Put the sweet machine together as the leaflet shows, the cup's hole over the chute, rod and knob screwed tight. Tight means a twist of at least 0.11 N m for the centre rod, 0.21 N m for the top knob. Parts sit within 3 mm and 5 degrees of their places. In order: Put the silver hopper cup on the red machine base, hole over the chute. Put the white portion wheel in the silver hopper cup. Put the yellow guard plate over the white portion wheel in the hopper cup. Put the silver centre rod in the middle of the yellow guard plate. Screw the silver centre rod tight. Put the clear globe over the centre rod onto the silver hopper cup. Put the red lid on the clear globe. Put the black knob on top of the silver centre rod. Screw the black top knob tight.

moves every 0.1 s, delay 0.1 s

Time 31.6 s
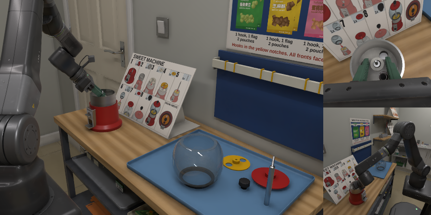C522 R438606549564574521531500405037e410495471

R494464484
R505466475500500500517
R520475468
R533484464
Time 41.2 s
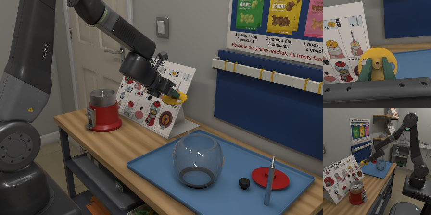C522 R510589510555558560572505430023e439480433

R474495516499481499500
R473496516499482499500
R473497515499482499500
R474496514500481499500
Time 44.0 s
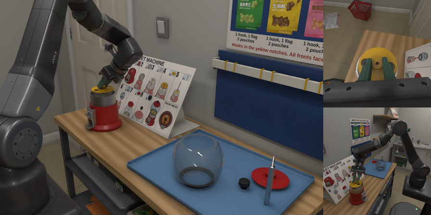C522 R435594549441570539555500583023e434493463

R500499498
R500499497
R499499496
R499501497
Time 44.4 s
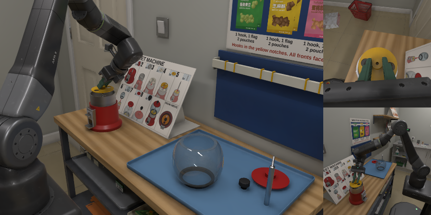C522 R435594549441571539555500583023e434493463

R500503498
R500504499
R500504499
R500504499
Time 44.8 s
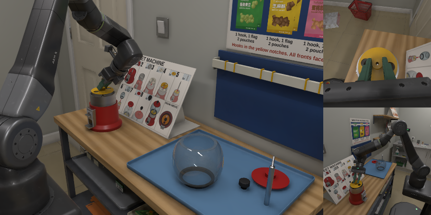C522 R435596549441571539555500583023e434493464

R500504498
R500504498
R500504499
R500504499
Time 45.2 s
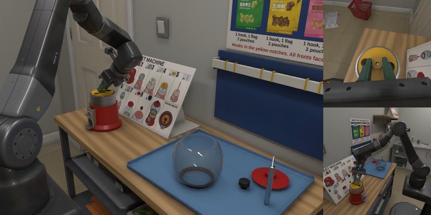C522 R435598549441571539555500583023e434494465

R500504499
R500504499
R500504499
R500504498
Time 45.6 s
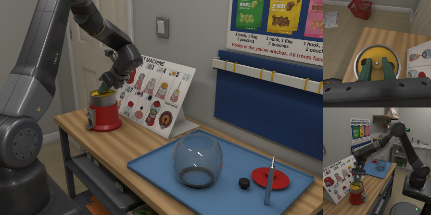C522 R435600549441571539555500583023e435495466

R500503498
hold
R500501499
hold
hold
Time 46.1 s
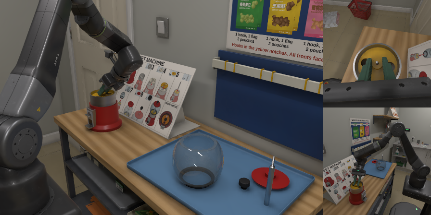C522 R435602549441570539555500583023e435495467

R500500499
R500500499500500499515
R500500499500500499513
hold
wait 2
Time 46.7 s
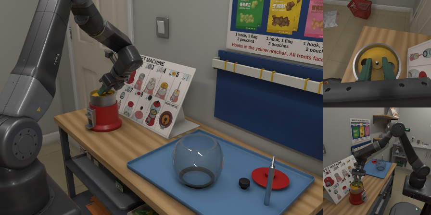C522 R435602549441571539555500583036e435495467

hold
hold
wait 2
R506485494
R514472488500499500500
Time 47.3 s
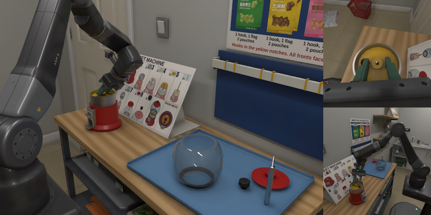C522 R435601549441571539555500583036e435495467

R523468480501496499500
R529472473503491497514
R534479467504488496500
R537486462504485495500
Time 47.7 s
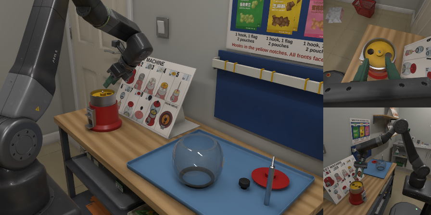C522 R446588539440572536547496588039e437490458

R537492461504484494500
R536494461504483494500
R535495463504482494500
R534496465504483494500
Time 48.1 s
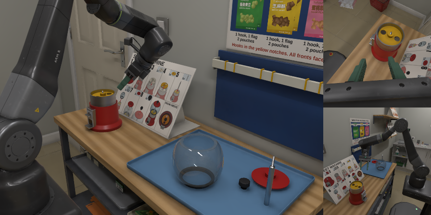C522 R465585520439575524520485597050e444489451

R532498466504483494500
R531498466505482494500
R530498467505482494500
R530499468504483493500
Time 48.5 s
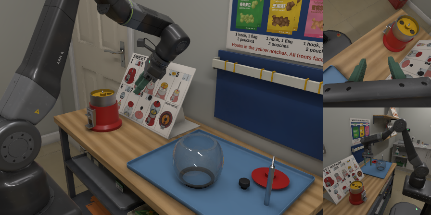C522 R477584507440579515496478598050e449489448

R529499469504483493500
R528499470504483494500
R529500471504483494500
R529500471504483494500
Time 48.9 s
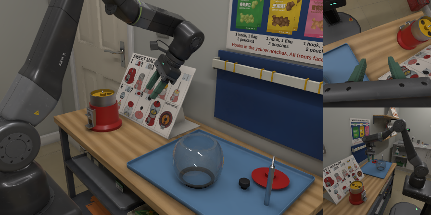C522 R490583494445584506469474591050e453490445

R528499471504483494500
R528499471504483493500
R528500471505483493500
R528500471505483494500
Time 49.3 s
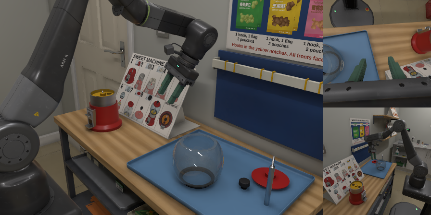C522 R503583481453588498444472578050e457490442

R528499471504483494500
R528500472504483493500
R528500472504483493500
R529500472504483494500
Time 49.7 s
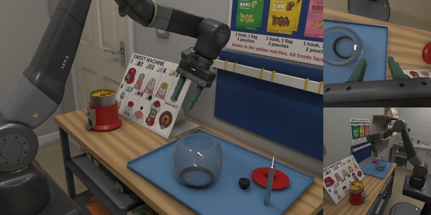C522 R516583468462592494424473558050e460491438

R529501472504483494500
R529501471504483493500
R530500470504483493500
R531501470505483494500
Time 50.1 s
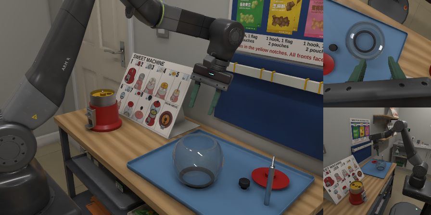C522 R529584455473596491409477534050e464491434

R532502470505483494500
R532502469504483493500
R533502468504483493500
R534502467504484493500
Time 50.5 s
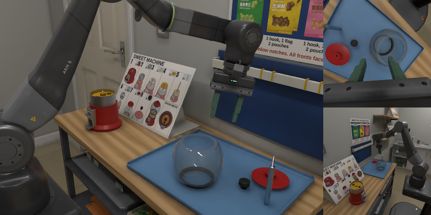C522 R544585441484598493402484508050e468492429

R536503466504484493500
R537505464504483494500
R537507464504484494500
R534510467504487494500
